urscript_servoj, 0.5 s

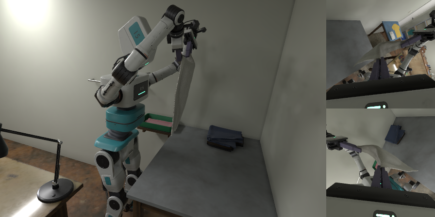R joints 129 34 -72 61 -36 104 45, 398 -98 673, -7 73 -68, 26 -65 -72, 3. L joints 119 35 -49 73 -54 104 56, 397 105 672, 10 -74 -67, -26 -67 70, 3. Torso joints 403. Base. Camera 664 -1104 751, -30 90 -32, 94 33 6
servoj([2.2457, 0.5860, -1.2492, 1.0693, -0.6318, 1.8108, 0.7820]) # right
rq_move(249) # right
servoj([2.0684, 0.6113, -0.8559, 1.2708, -0.9490, 1.8135, 0.9852]) # left
rq_move(249) # left
set_torso([0.403])
set_base([0.000, 0.000, 0.0000])

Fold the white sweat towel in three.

servoj([2.1400, 0.6253, -1.2647, 1.1293, -0.6592, 1.7629, 0.7243]) # right
rq_move(255) # right
servoj([1.9484, 0.6435, -0.8719, 1.3309, -0.9696, 1.7593, 0.9293]) # left
rq_move(248) # left
